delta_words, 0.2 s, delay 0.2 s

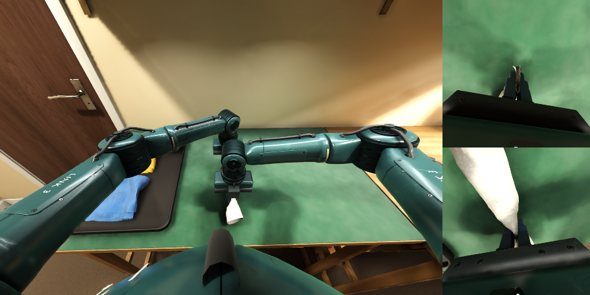R 38 476 270, 3 100 -1, 100 -3 1, 9. L 27 476 431, 2 100 1, 100 -2 -1, 5. Base. Head 0 42. Camera 1310, 0 67 74, 100 0 0

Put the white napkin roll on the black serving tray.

R left 13 up 20 cw 1 close 3 L left 13 up 20 tipaway 0 close 2 E501500
